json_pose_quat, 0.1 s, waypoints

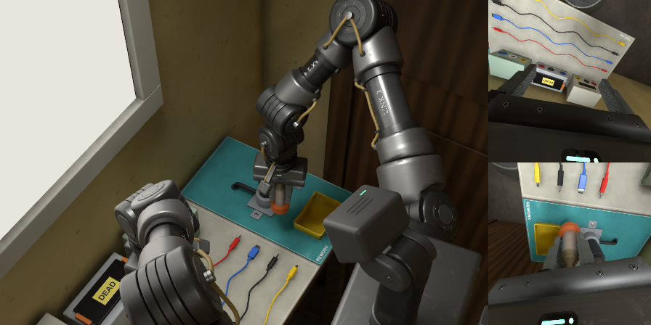R 394 -422 136, 0 -1 -100, 98 22 -1, 24. L 458 -11 355, 0 0 -100, 0 100 0, 110. Camera -5 590 1591, 27 -57 -78, -91 -41 -2
{"right": {"position": [0.394, -0.422, 0.136], "rotation": [0.000, 0.625, 0.780, -0.003], "gripper": 0.024}, "left": {"position": [0.458, -0.011, 0.355], "rotation": [0.000, 0.000, -1.000, 0.000], "gripper": 0.110}}

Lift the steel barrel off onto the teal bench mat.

{"right": {"position": [0.394, -0.422, 0.054], "rotation": [0.000, 0.631, 0.776, 0.000], "gripper": 0.000}, "left": {"position": [0.457, -0.011, 0.355], "rotation": [0.000, 0.001, -1.000, 0.000]}}
